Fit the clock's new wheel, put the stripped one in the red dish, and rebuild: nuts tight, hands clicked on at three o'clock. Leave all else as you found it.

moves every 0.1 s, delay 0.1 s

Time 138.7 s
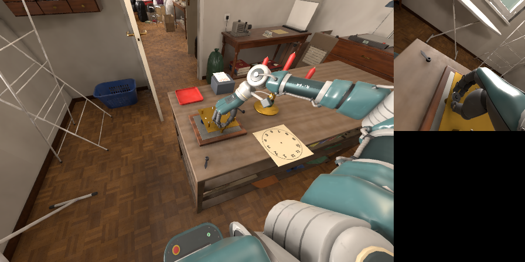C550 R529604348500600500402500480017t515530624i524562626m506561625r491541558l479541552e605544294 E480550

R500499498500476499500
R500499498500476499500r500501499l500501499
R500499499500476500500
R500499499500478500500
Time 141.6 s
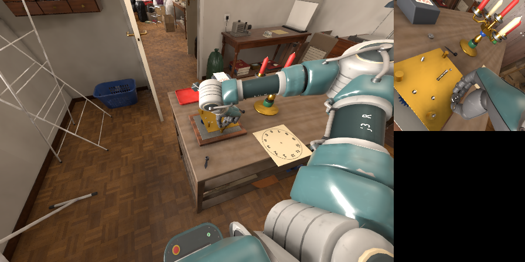C550 R529604348501600500575500566016t515529625i524560626m506560625r490543556l478542551e586532311 E480550

R498498499501445501500
R498498499501446500500t503514496m500496498
R498498498501450500500t502512497i499493498m500497499
R498498498501455500500t502514496i499492497
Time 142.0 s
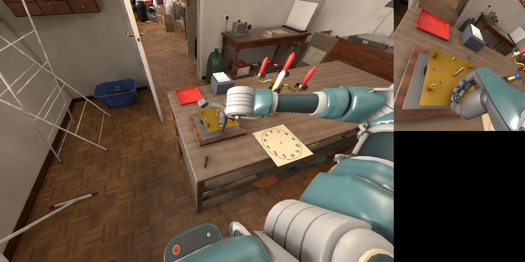C550 R529604348500600499505501600016t516529625i524561626m505560625r490543556l478542551e605543294 E480550

R498498499501459500500t502515496i499491497m500495498
R498499499501465500500t502512497i499493498m500496498
R499499499501479501500t501504499i499498499m500499499
R499499498500492501500t500499500i500501500m500501500
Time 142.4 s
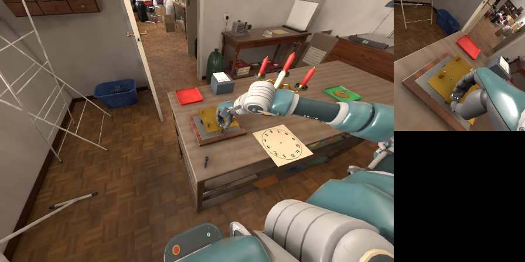C550 R529604348501600500448500586016t516529625i524561626m506560625r490543556l478542551e612550284 E480550

Rt500499500i500502500m500502500
Rt500499500i500502500m500502500
Rt500498500i500503500m500503500
Rt500495500i500507500m500507500r500499501l500499501
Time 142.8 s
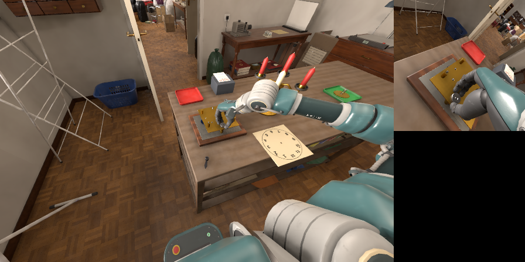C550 R529604348500600500442500582021t516527625i524563626m505562625r490543556l478542551e612550283 E480550

Rt500494500i500507500m500508500r500500503l501498504
Rt499498499m501506500r500498506l500499503
Rr500499503l501498505
Rr500497504l500500503
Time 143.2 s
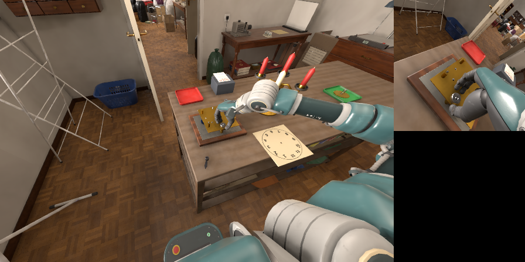C550 R529604348500600500442500582033t515522624i524571626m506570625r490541561l478541554e612550283 E480550

R499499499r500498503l500500503
R499498499500503499500r500499503l500500502
R499497499500517499500r500500502
R499498499500533500500
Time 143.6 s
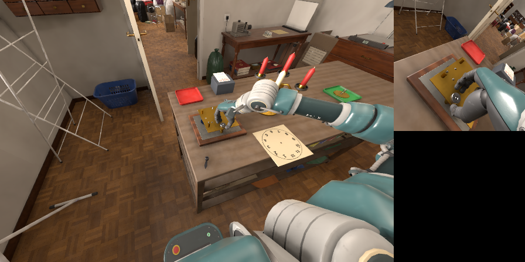C550 R529604348500600500444500583033t515523624i524571626m506571625r490539564l478540558e612550283 E480550

R499498499500543500500r500501502l501500501e489494521
R499498499500549500500
R499498499500552500500
R499499499501554499500l500499501
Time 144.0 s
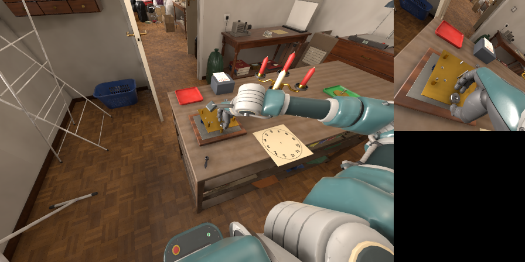C550 R529603348500600500507501600033t515523624i524571626m506571625r490540566l479540559e603545297 E480550

R499500499500556499500e458480543
R499500499500557499500
R500498499500556499500e457482531
R500499498499556499500e460479524
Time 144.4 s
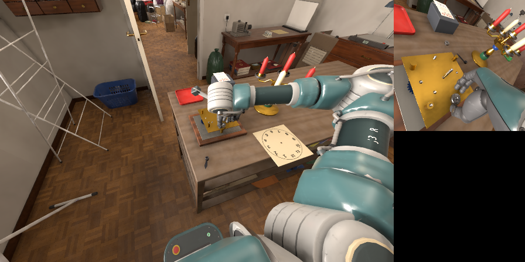C550 R529603348499600501570500571033t515523624i524571626m506571625r490540566l479539560e590540310 E480550

R500498498499556500500e464477517
R500500498499557500500
R500501499500557500500
R500501499500556500500
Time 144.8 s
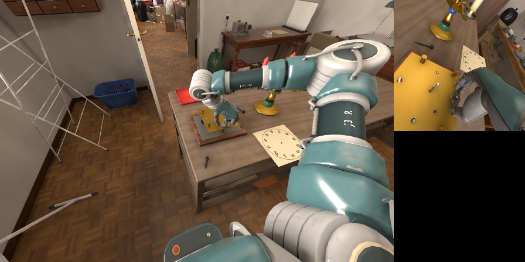C550 R529603347500600500599500487033t515523624i524571626m506571625r490540566l479539560e574534319 E480550

R499500499500555500500
R499499499500555500500
R500499499500556500500
R500499498500556500500e514506494
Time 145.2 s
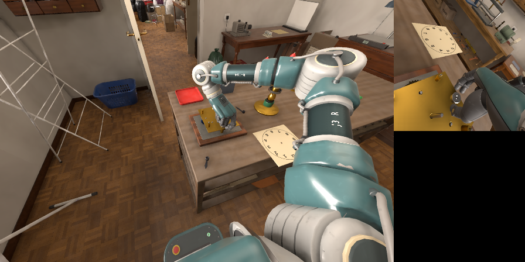C550 R529603347500600500567500426033t515523624i524571626m506571625r490540566l479539560e573537320 E480550

R500499498500555500500
R500499499500555500500
R500500498500556501500
R500500498501556500500e535505476
